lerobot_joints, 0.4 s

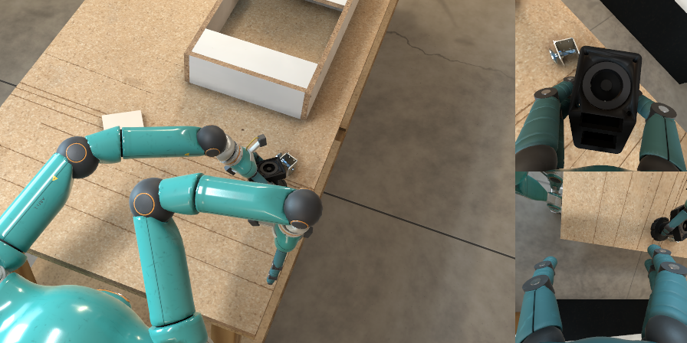R joints 155 -3 93 113 57 112 84, 359 -308 236, 15 19 -97, 95 23 19, 126, tips 0 -75 146, 12 74 147, -12 74 147. L joints 128 21 -90 58 -70 47 -71, 618 -207 88, 33 -53 -78, -72 -68 15, 38, tips 0 33 145, 12 -22 146, -12 -23 146. Torso joints 426. Camera -392 -455 1569, 56 15 -81, 35 -93 7
{"right_j1.pos": 155.3, "right_j2.pos": -2.6, "right_j3.pos": 92.7, "right_j4.pos": 113.5, "right_j5.pos": 57.5, "right_j6.pos": 111.9, "right_j7.pos": 84.1, "right_grip.pos": 100, "right_thumb_x.pos": 0.0, "right_thumb_y.pos": -74.9, "right_thumb_z.pos": 145.6, "right_index_x.pos": 11.5, "right_index_y.pos": 73.7, "right_index_z.pos": 146.7, "right_middle_x.pos": -11.5, "right_middle_y.pos": 73.7, "right_middle_z.pos": 146.7, "left_j1.pos": 128.3, "left_j2.pos": 21.1, "left_j3.pos": -90.4, "left_j4.pos": 57.6, "left_j5.pos": -70.0, "left_j6.pos": 47.4, "left_j7.pos": -71.0, "left_grip.pos": 30, "left_thumb_x.pos": 0.0, "left_thumb_y.pos": 33.4, "left_thumb_z.pos": 145.1, "left_index_x.pos": 11.5, "left_index_y.pos": -21.7, "left_index_z.pos": 146.2, "left_middle_x.pos": -11.5, "left_middle_y.pos": -22.5, "left_middle_z.pos": 146.4, "t1.pos": 426.0}

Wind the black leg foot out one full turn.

{"right_j1.pos": 159.8, "right_j2.pos": -7.8, "right_j3.pos": 99.4, "right_j4.pos": 112.3, "right_j5.pos": 68.3, "right_j6.pos": 115.4, "right_j7.pos": 102.3, "right_grip.pos": 100, "right_thumb_x.pos": 0.0, "right_thumb_y.pos": -74.9, "right_thumb_z.pos": 145.6, "right_index_x.pos": 11.5, "right_index_y.pos": 73.6, "right_index_z.pos": 146.8, "right_middle_x.pos": -11.5, "right_middle_y.pos": 73.6, "right_middle_z.pos": 146.8, "left_j1.pos": 122.0, "left_j2.pos": 28.6, "left_j3.pos": -79.4, "left_j4.pos": 58.4, "left_j5.pos": -58.7, "left_j6.pos": 49.1, "left_j7.pos": -77.5, "left_grip.pos": 19, "left_thumb_x.pos": 0.0, "left_thumb_y.pos": 3.6, "left_thumb_z.pos": 134.9, "left_index_x.pos": 11.5, "left_index_y.pos": 2.8, "left_index_z.pos": 136.8, "left_middle_x.pos": -11.5, "left_middle_y.pos": 2.1, "left_middle_z.pos": 137.3, "t1.pos": 427.2}
